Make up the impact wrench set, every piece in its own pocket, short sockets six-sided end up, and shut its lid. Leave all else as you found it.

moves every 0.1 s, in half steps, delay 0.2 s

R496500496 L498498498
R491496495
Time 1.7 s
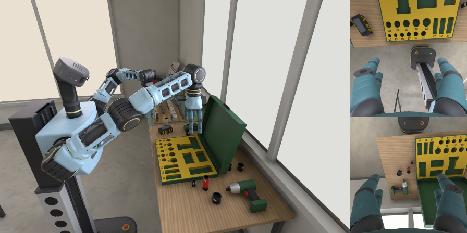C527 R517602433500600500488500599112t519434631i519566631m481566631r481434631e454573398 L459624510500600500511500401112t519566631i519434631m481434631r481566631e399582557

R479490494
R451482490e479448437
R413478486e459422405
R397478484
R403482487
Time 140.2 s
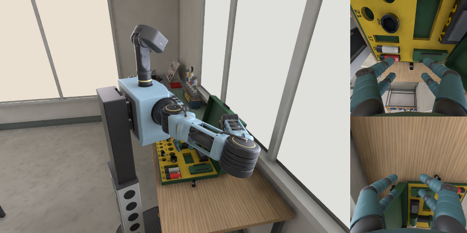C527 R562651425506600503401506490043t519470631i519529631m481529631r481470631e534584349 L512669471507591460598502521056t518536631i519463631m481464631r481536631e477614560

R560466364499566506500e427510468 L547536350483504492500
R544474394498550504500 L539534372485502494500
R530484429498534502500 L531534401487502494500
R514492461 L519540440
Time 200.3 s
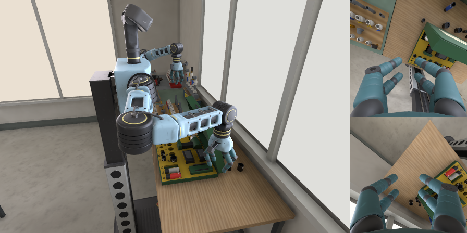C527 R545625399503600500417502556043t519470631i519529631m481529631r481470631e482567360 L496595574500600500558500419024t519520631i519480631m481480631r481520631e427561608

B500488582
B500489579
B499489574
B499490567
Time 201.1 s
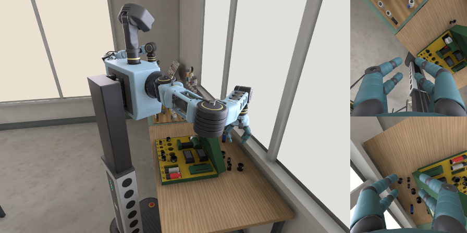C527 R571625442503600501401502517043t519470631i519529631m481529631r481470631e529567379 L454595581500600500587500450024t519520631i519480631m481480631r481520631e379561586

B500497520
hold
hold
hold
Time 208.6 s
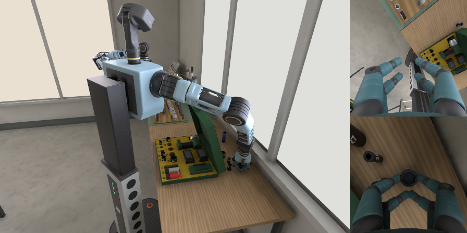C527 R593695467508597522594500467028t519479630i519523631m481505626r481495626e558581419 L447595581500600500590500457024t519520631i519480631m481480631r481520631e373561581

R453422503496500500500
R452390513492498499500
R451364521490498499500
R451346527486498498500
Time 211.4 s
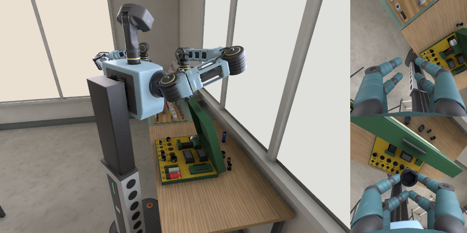C527 R508599502505599488561488422028t519479630i519523631m481505625r481495626e557538453 L446595581500600500590500457024t519520631i519480631m481480631r481520631e373561581

R432646547518488498500e474546606
R441652544518482498500e470556601
R447654544521478496500
R451656543521476494500
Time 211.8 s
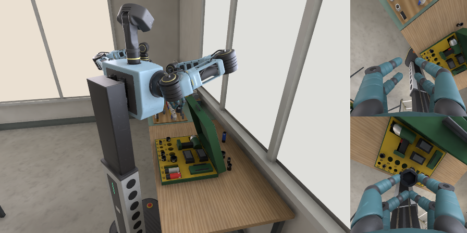C527 R498621511507600496564493423028t519479630i519523631m481505625r481495626e553544469 L446595581500600500590500457024t519520631i519480631m481480631r481520631e373561581

R455656541521474494500
R455658539519474494500
R457658539519474492500
R457660539519476492500
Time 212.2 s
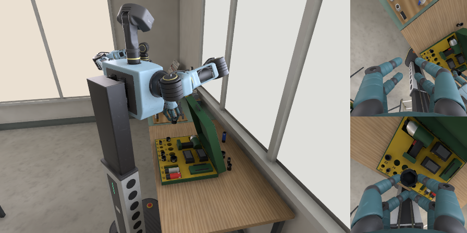C527 R491645518510599506573497431028t519479630i519523631m481505626r481495626e547556484 L446595581500600500590500457024t519520631i519480631m481480631r481520631e373561581

R459658538517476492500
R466652530515480494500
R473642521513484495500
R483622512e460602501
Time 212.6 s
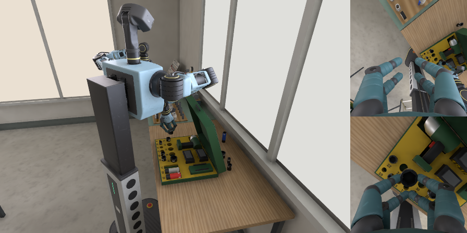C527 R485669525513598515580499440028t519479630i519523631m481505626r481495626e537572493 L446595581500600500590500457024t519520631i519480631m481480631r481520631e373561581

R490600503e471586493
R494566497504498498500e483560490
hold
hold
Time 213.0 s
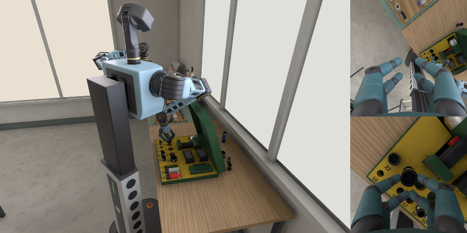C527 R484686526513597518582499443028t519479630i519523631m481505626r481495626e532585493 L446595581500600500590500457024t519520631i519480631m481480631r481520631e373561581

hold
hold
hold
R500498498
hold
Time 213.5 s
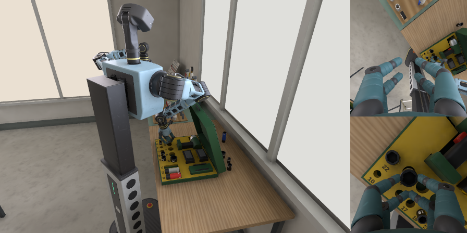C527 R483688526514597519582499443028t519479630i519523631m481505625r481495626e531587493 L446595581500600500590500457024t519520631i519480631m481480631r481520631e373561581

hold
R502498498
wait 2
R500500498500500500500
R502500500498500500500e503508494
R502500502496500500500i500461479e503514492
R504500502496500500500e503520488
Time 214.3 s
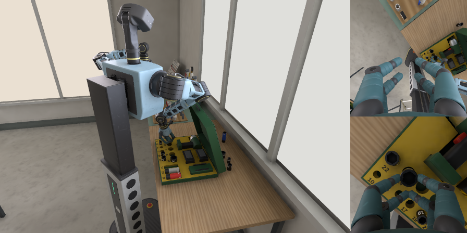C527 R484688527514597519583499444028t519479630i519523631m481505626r481495626e531587493 L446595581500600500590500457024t519520631i519480631m481480631r481520631e373561581

R504502502496500500500
R502508500
R502510498
R500512498
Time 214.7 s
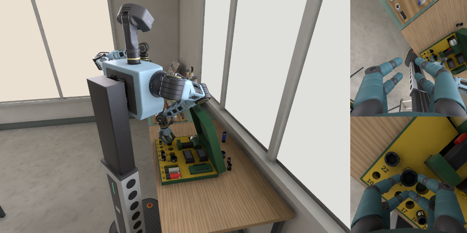C527 R484689527514598516582498443028t519479630i519523631m481505626r481495626e532590491 L446595581500600500590500457024t519520631i519480631m481480631r481520631e373561581

R500512496
R500512498
R500510498
hold
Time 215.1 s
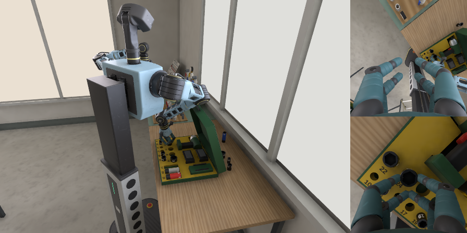C527 R484691527514598516582498443028t519479630i519523631m481505625r481495626e531591491 L446595581500600500590500457024t519520631i519480631m481480631r481520631e373561581

hold
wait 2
R500500496t500512496i500479492m500490495r500510495
Rt500499500i500499500m500501500r500501500
Rt500498500i500502500m500502500r500498500
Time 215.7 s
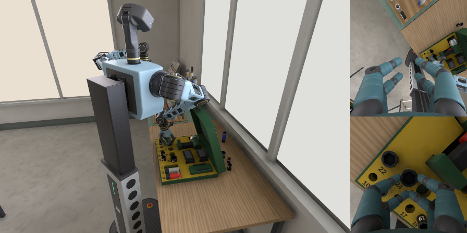C527 R484692527514598516582498444028t519479630i519523631m481505626r481495626e531592491 L446595581500600500590500457024t519520631i519480631m481480631r481520631e373561581

Rt500497500i500504500m500504500r500496500
Rt500495500i500505500m500512502r500487502
Rt500494501m500515504r500485504
Rt500498501i500501500m500515504r500485504
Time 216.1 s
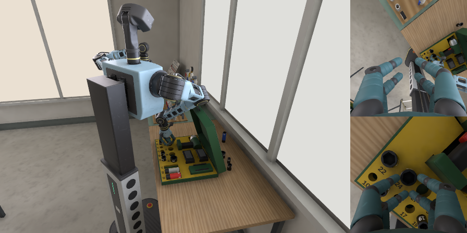C527 R484692527514598516582498443036t519474630i519527631m481511626r481490627e531592491 L446595581500600500590500457024t519520631i519480631m481480631r481520631e373561581

Rm500510503r500489503
Rm500506501
Rm500504501r500496501
hold
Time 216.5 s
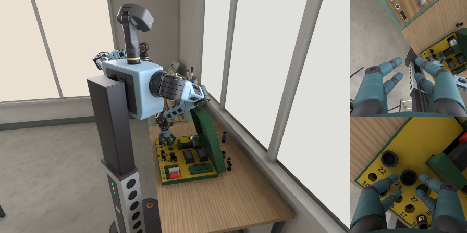C527 R484692527514598516582498443040t519472631i519528631m481525630r481474631e531592491 L446595581500600500590500457024t519520631i519480631m481480631r481520631e373561581

hold
R500476498
R502454496
R505440493500502500500
R508440481500508502500
R518452450501522506500
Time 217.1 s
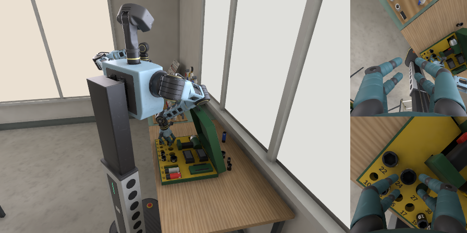C527 R484688527514598516582498443039t519472631i519528631m481527631r481473631e533589491 L446595581500600500590500457024t519520631i519480631m481480631r481520631e373561581

R532462417501536510500
R546472382503550512500
R554480361502560514500
R558484348502566516500
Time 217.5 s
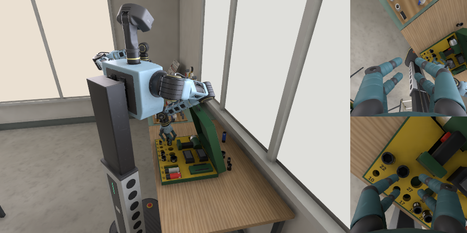C527 R487681520512598515576501434039t519472631i519528631m481527631r481473631e542586485 L446595581500600500590500457024t519520631i519480631m481480631r481520631e373561581

R558488342500570518500e582496362
R559490340498570518500e574504327
R557492339498572518500e555516283
R557494339498572516500e530518240
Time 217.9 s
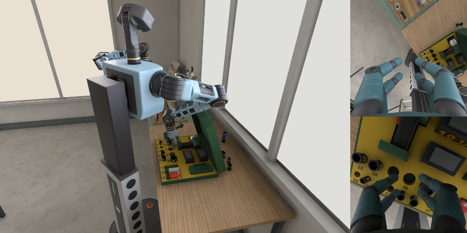C527 R496679498509599513549507413039t519472631i519528631m481527631r481473631e555586464 L447595581500600500590500457024t519520631i519480631m481480631r481520631e373561581

R559494340498572514500e494502216
R565494338497572512500e460472218
R571494339495572511500e435434241
R578494342495572509500
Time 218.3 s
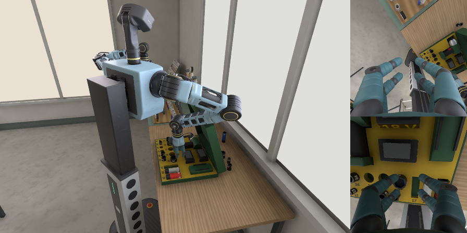C527 R505678475503599510513510401039t519472631i519528631m481527631r481473631e557587424 L447595581500600500590500457024t519520631i519480631m481480631r481520631e373561580

R584492347495574509500
R593488356495574507500
R600486364495576507500
R613482378495578506500
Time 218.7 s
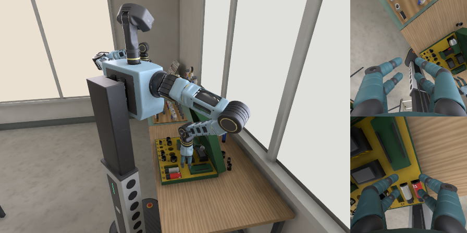C527 R516677451500600507475507403039t519472631i519528631m481527631r481473631e545571394 L447595581500600500590500457024t519520631i519480631m481480631r481520631e373561581

R625480393496578504500
R638476419496574502500
R649474445496568498500
R658470478498560496500
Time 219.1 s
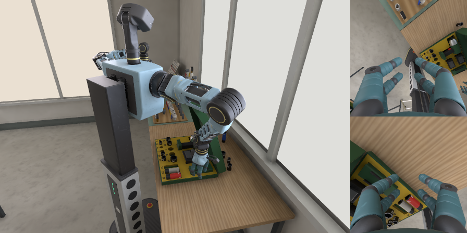C527 R533674433499600505439503421039t519472631i519528631m481527631r481473631e534557384 L447595581500600500590500457024t519520631i519480631m481480631r481520631e373561581

R658466506501554492500e506510503
R656460528501552492500e517526510
R651452537501552492500
R638438540501554494500
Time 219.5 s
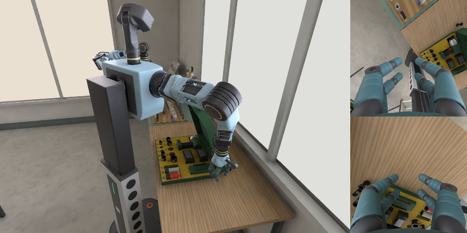C527 R557670429502600504417504445039t519472631i519528631m481527631r481473631e533557383 L447595581500600500590500457024t519520631i519480631m481480631r481520631e373561581

R618422538500556496500
R581406531500558500500
R544394523500558504500
R507384513499556508500
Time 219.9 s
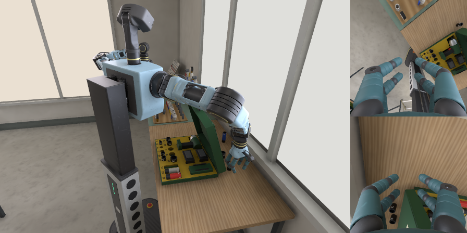C527 R578661435505600503405506470039t519472631i519528631m481527631r481473631e537560385 L447595581500600500590500457024t519520631i519480631m481480631r481520631e373562581

R483384506497554510500
R475408503497542510500
R480438502497530508500
hold
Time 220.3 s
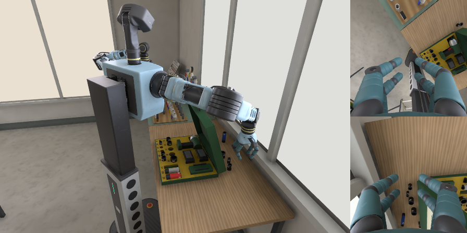C527 R581644437503600501400503500039t519472631i519528631m481527631r481473631e533557383 L447595581500600500590500457024t519520631i519480631m481480631r481520631e373562581

R494486499
hold
hold
hold
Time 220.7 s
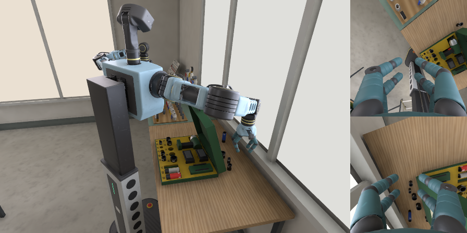C527 R579638437500600500400500509039t519472631i519528631m481527631r481473631e532557383 L447595581500600500590500457024t519520631i519480631m481480631r481520631e373562581

hold
hold
R496500500
hold
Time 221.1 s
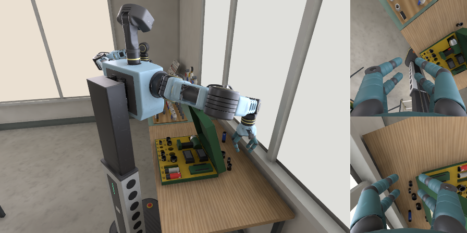C527 R579638437500600500400500509039t519472631i519528631m481527631r481473631e532557383 L447595581500600500590500457024t519520631i519480631m481480631r481520631e373562581

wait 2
R498498502500504500500t500489500i500511500m500511500r500488500
R499500508500512502500
R502516520502532504500
R504536535501554506500
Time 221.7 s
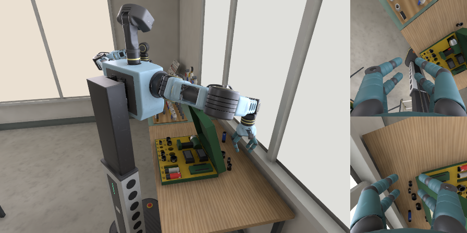C527 R579638437500600500401500510049t519467631i519532631m481532631r481468631e532557383 L447595581500600500590500457024t519520631i519480631m481480631r481520631e373562581

R509558547501576508500m500502500
R510570555501590512500
R509576559498598514500
R509578561498602514500
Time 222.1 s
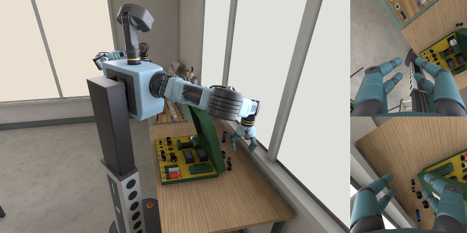C527 R580644443496600501407496537061t519462631i519538631m481538631r481461631e539561387 L447595581500600500590500457024t519520631i519480631m481480631r481520631e373562581

R509580563494602513500
R511580564494602513500
R509580563492602515500e548550570
R511580564490602515500e544546573
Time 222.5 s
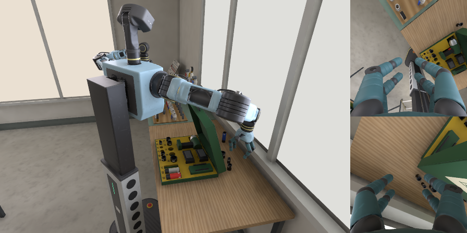C527 R581656452489599503440491579061t519462631i519538631m481538631r481461631e548568396 L447595581500600500590500457024t519520631i519480631m481480631r481520631e373562581

R511580564488600517500
R511580564488598517500
R509578559486592515500
R508576551488582513500
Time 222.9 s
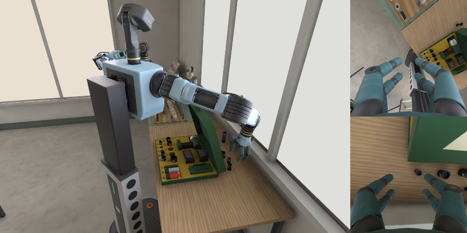C527 R583668462482598505489493599061t519462631i519538631m481538631r481461631e554576408 L447595581500600500590500457024t519520631i519480631m481480631r481520631e373561581

R504574535491558509500
R502566520
R499548508498516502500
hold
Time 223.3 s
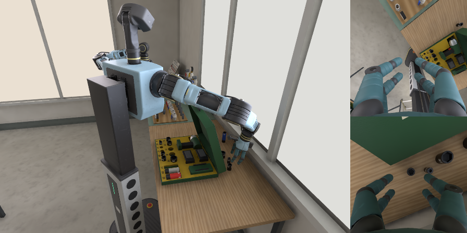C527 R584680470477597507530500595061t519462631i519538631m481538631r481461631e557583418 L447595581500600500590500457024t519520631i519480631m481480631r481520631e373561581

R500510498500502498500
hold
hold
R498498500
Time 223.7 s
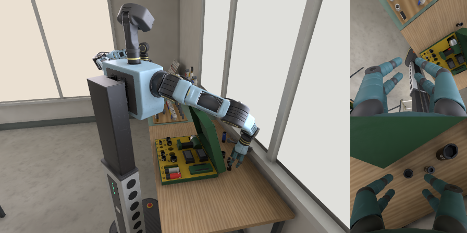C527 R584685470477597508534500594061t519462631i519538631m481538631r481461631e557585420 L447595581500600500590500457024t519520631i519480631m481480631r481520631e373561581

R498500500t500506500i500494500m500494500r500506500
R496512500t500512500i500488500m500488500r500512500
R492528497t500512500i500488500m500488500r500512500
R490542497t500512500i500488500m500488500r500512500
